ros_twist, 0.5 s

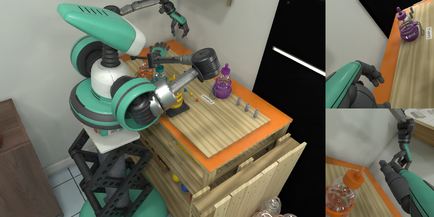R 391 205 1055, 34 34 -87, 62 62 49, 30, tips 55 104 75, 27 143 97, 4 153 102, -17 145 98, -40 123 86. L 630 327 1096, 0 0 -100, -64 77 0, 40, tips 15 -19 124, 23 -74 125, 6 -74 125, -10 -40 66, -21 -39 59. Base. Camera -330 -858 1848, 44 61 -66, 82 -57 2

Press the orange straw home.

right_twist: {linear: {x: -0.027, y: 0.195, z: -0.029}, angular: {x: 0.01, y: 0.00, z: 0.46}}
right_gripper: {position: 0.030}
right_thumb: {thumb_x: 0.000, thumb_y: 0.000, thumb_z: 0.000}
right_index: {index_x: 0.000, index_y: 0.000, index_z: 0.000}
right_middle: {middle_x: 0.000, middle_y: 0.000, middle_z: 0.000}
right_ring: {ring_x: 0.000, ring_y: 0.000, ring_z: 0.000}
right_little: {little_x: 0.000, little_y: 0.000, little_z: 0.000}
left_twist: {linear: {x: 0.000, y: 0.000, z: 0.000}, angular: {x: 0.00, y: 0.00, z: 0.00}}
left_gripper: {position: 0.040}
left_thumb: {thumb_x: 0.000, thumb_y: 0.000, thumb_z: 0.000}
left_index: {index_x: 0.000, index_y: 0.000, index_z: 0.000}
left_middle: {middle_x: 0.000, middle_y: 0.000, middle_z: 0.000}
left_ring: {ring_x: 0.000, ring_y: 0.000, ring_z: 0.000}
left_little: {little_x: 0.000, little_y: 0.000, little_z: 0.000}
cmd_vel: {linear: {x: 0.000, y: 0.000}, angular: {z: 0.000}}
